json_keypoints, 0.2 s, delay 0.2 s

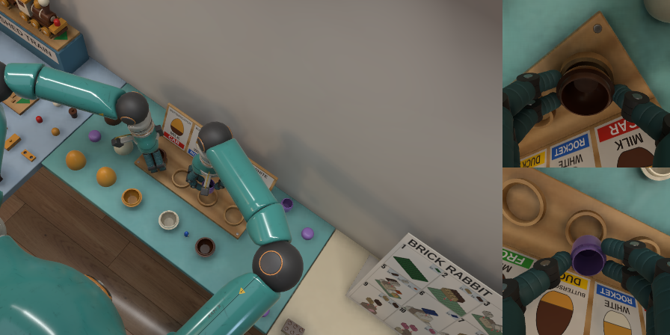R 526 -40 93, 0 0 -100, -48 88 0, 26, tips 0 -21 145, 12 21 146, -12 22 146. L 520 131 45, 11 -14 -98, 64 77 -4, 44, tips 0 31 145, 12 -29 147, -12 -30 146. Base. Camera 102 -298 1216, 42 16 -89, 58 -80 13
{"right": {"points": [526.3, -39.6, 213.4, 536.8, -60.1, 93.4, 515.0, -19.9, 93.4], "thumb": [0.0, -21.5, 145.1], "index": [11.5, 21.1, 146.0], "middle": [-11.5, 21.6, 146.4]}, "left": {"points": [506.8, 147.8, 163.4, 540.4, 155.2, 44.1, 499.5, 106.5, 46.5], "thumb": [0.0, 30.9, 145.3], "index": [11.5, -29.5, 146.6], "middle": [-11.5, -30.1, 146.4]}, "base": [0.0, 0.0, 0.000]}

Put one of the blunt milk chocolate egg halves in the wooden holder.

{"right": {"points": [526.2, -39.8, 213.6, 533.1, -53.8, 93.6, 518.5, -26.6, 93.6], "thumb": [0.0, -13.6, 142.8], "index": [11.5, 15.9, 144.7], "middle": [-11.5, 15.3, 144.8]}, "left": {"points": [506.7, 148.0, 155.8, 535.7, 149.8, 36.8, 504.2, 112.4, 38.7], "thumb": [0.0, 28.9, 145.3], "index": [11.5, -27.4, 146.6], "middle": [-11.5, -28.1, 146.4]}, "base": [-0.1, 0.0, 0.000]}
